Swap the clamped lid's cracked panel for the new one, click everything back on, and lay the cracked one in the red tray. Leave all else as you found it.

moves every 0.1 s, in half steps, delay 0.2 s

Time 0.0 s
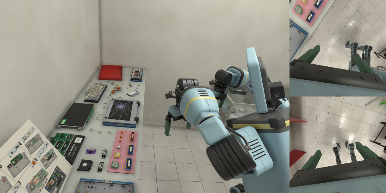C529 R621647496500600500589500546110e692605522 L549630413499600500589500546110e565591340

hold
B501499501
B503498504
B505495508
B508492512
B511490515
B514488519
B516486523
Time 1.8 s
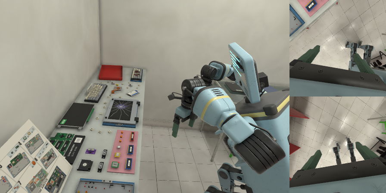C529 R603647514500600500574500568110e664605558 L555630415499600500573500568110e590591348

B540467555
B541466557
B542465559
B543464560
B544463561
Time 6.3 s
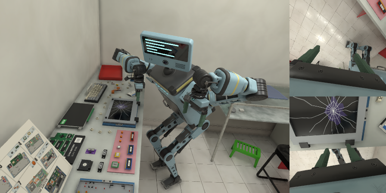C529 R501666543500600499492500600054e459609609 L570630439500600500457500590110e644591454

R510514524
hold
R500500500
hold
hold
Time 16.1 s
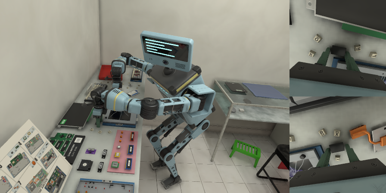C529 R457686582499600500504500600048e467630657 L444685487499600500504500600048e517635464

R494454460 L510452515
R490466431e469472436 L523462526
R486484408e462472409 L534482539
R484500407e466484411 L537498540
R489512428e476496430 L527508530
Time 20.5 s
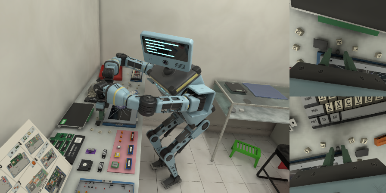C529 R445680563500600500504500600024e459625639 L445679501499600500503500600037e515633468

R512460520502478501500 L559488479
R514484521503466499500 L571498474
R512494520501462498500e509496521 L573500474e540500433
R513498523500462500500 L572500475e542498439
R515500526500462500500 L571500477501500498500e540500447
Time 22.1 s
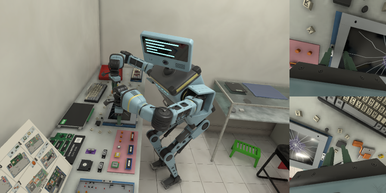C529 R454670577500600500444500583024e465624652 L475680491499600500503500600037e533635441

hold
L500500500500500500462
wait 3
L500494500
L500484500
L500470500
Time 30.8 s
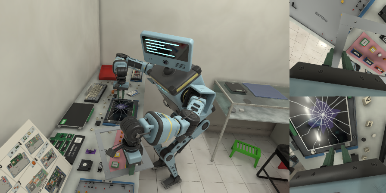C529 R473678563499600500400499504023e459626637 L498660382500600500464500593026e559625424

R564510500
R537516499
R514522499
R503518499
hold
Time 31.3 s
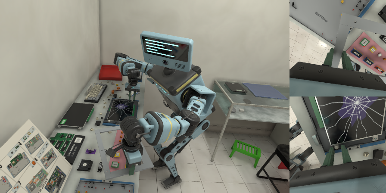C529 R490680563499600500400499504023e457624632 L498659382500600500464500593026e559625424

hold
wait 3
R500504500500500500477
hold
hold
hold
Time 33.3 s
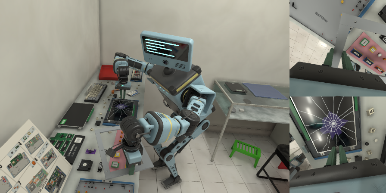C529 R470674555500600500400500504010e457623631 L498660382500600500464500593026e559625424

R406508463e493508462
R412520466e493512462
R431534472e494518469
R461546484e495524484
R485546494e497522494
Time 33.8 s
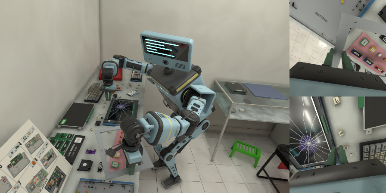C529 R445677546501600500400501504010e455626622 L498659381500600500464500593026e559625424

R496538498e498516499
R500524500
hold
hold
hold
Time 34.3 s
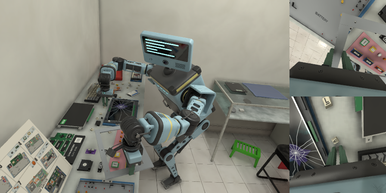C529 R441686545500600500400500504010e455630620 L498659382500600500464500593026e559625424

hold
hold
R500504500500500500513
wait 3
R503494499
R503478499
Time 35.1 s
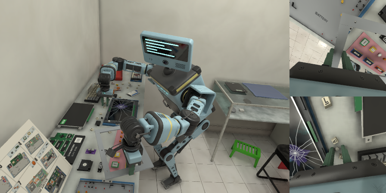C529 R441686545500600500400500504023e455630620 L498660382500600500464500593026e559625424

R511462488
R529462468
R548474444
R562488427e502484433
R570498420e505488423
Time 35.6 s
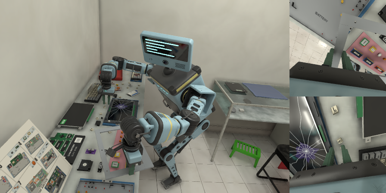C529 R447679538500600500400500504023e455627614 L498659382500600500464500593026e559625424

R571500418e510490414
R571500418
R572500416
R572500416
R571500418e530496414
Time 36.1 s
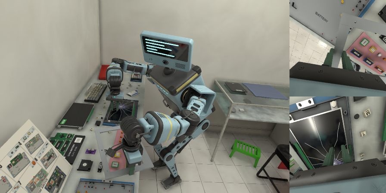C529 R464678518500600500400500504023e457625596 L498659382500600500464500593026e559625424

R573500419e537492413
R571500418e543494416
R561504428
R546510448
R528516470
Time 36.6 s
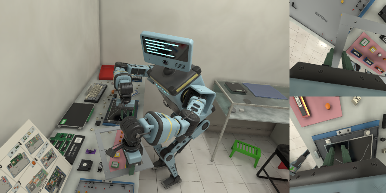C529 R483678495500600500400500504023e466624572 L498660382500600500464500593026e559625424

R511522488
R501518498
hold
hold
hold
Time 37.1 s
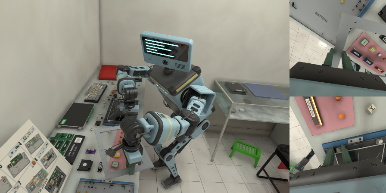C529 R488682490500600500400500504023e470627564 L498659382500600500464500593026e559625424

hold
R500506500
hold
hold
R500506500500500500477
hold
hold
R502506501
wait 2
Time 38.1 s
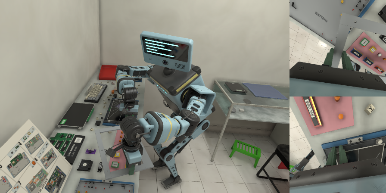C529 R488682489500600499400500504011e470627564 L498659382500600500464500593026e559625424

R502494501
R497472501
R485458510
R467460528
R448478542e475482543
R432492554
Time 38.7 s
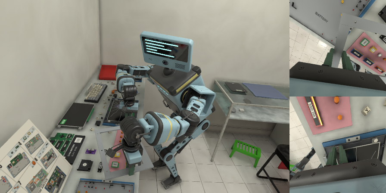C529 R487677490500600500400500504010e470624565 L498660381500600500464500593026e559625424

R426498562
R422502565
R420500564
R422500565e477500565
R423500563e481498560
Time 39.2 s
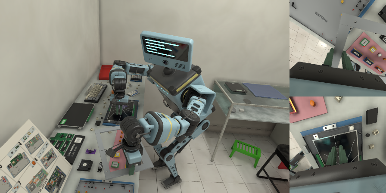C529 R467675507500600499400500504010e460624585 L498660382500600500464500593026e559625424

R423500563e484502559
R426508562e486510556
R430518558e489514551
R447534544e492516536
R472544523e494524520
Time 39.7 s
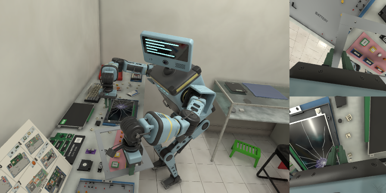C529 R449675522500600499400500504010e456625598 L498660382500600500464500593026e559625424

R489544508e496524507
R497534501
R500524500
hold
hold
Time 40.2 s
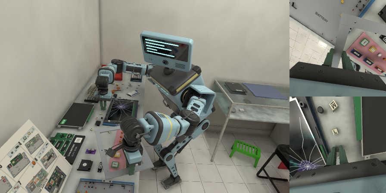C529 R441685529500600500400500504010e455630604 L498659381500600500464500593026e559625424

hold
hold
hold
R501504498500500500513
hold
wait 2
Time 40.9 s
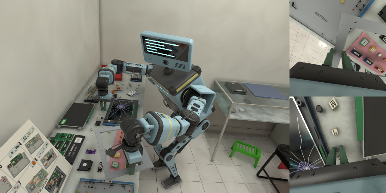C529 R441686529500600500400500504019e455631604 L498659382500600500464500593026e559625424

R503494499
R503476499
R504462488
R513462468
R523474444
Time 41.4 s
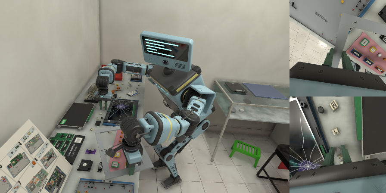C529 R441682528500600500400500504023e455629603 L498659382500600500464500593026e559625424

R533488427e516488429
R537496413e522492417
R538498412e528494410
R537500413
R537500415
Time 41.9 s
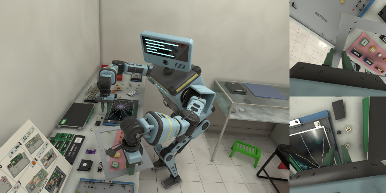C529 R450678508500600500400500504023e460626584 L498659381500600500464500593026e559625424

R533506427
R524512447
R512518470
R504520488
R501516498
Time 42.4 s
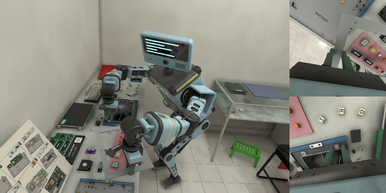C529 R457680492500600500400500504023e467628568 L498660381500600500464500593026e559625424

R500508500
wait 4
R500504500500500500477
hold
hold
hold
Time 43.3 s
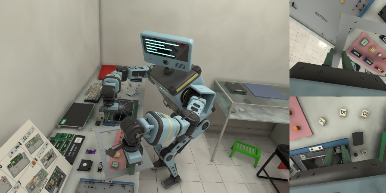C529 R457682491500600500400500504017e468630567 L498659382500600500464500593026e559625424

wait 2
R499492502
R499472502
R493458512e497472510
R483462532
R471480555
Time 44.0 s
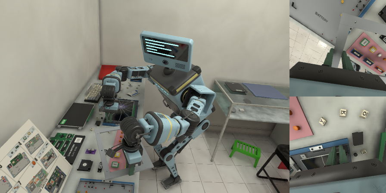C529 R456678491500600500400500504010e468627568 L498660381500600500464500593026e559625424

R463492573
R458498582
R458500586e468498580
R461508581e474500577
R463522573e480508571
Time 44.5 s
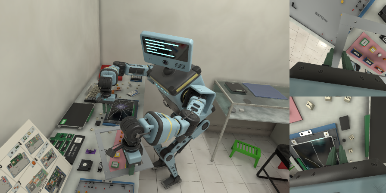C529 R449674506500600499400500504010e461626582 L498659382500600500464500593026e559625424

R472536556e485516549
R485542528
R495542509
R499534502
R500522500
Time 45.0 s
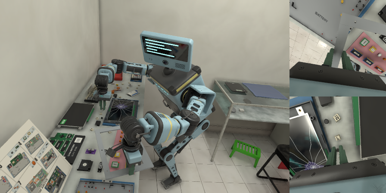C529 R441681523500600500400500504010e456628598 L498660382500600500464500593026e559625424

R500510500
hold
hold
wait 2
R500504500500500500513
hold
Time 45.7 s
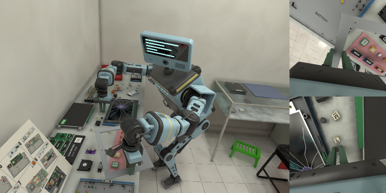C529 R441686523500600500400500504010e455631598 L498659382500600500464500593026e559625424

hold
hold
R503494499
R503476499
R513462500
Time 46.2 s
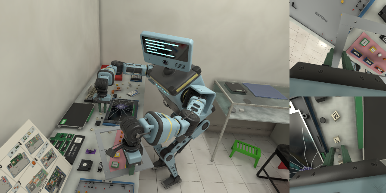C529 R441686523500600500400500504023e455631598 L498660382500600500464500593026e559625424

R535460503
R562470504e501476510
R586486505e501480510
R598496507
R601500507
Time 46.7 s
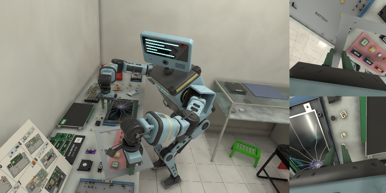C529 R448678523500600499400500504023e456627600 L498659382500600500464500593026e559625424

R599500506501500498500
R601500507e504490484
R601500507e505486482
R598500507e507488474
R584504504
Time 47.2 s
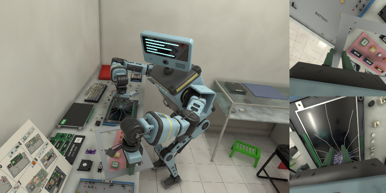C529 R475678525500600500400500504023e456624599 L498660382500600500464500593026e559625424

R562512504
R537518504
R515522501
R503518499
hold
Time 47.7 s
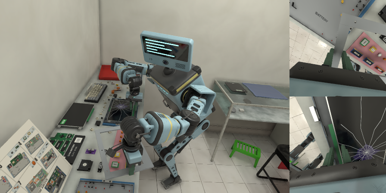C529 R495680526500600500400500504023e458623593 L498660381500600500464500593026e559625424

hold
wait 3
R500504500500500500477
hold
hold
R500504500
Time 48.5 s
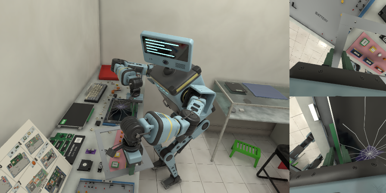C529 R495682526499600500400499504021e457624592 L498659382500600500464500593026e559625424

hold
R500500500
R497496501
R497490501
R498482499
R500476500
R500478500
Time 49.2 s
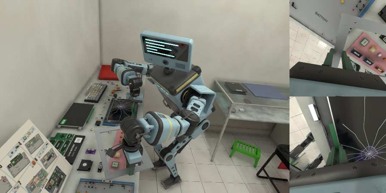C529 R495681526500600500400500504011e457624593 L498660381500600500464500593026e559625424

R500488500
hold
hold
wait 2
R499476502
R497450505e505470507
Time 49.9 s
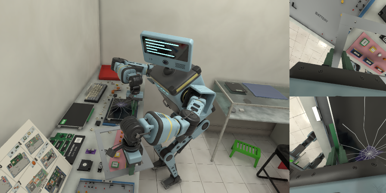C529 R495677526500600500400500504011e458622593 L498659382500600500464500593026e559625424

R492432519e505462521
R486432538e501466541
R476450566501498503500e493480571
R466474588502496501500e490494599
R464490601500496500500e494506613
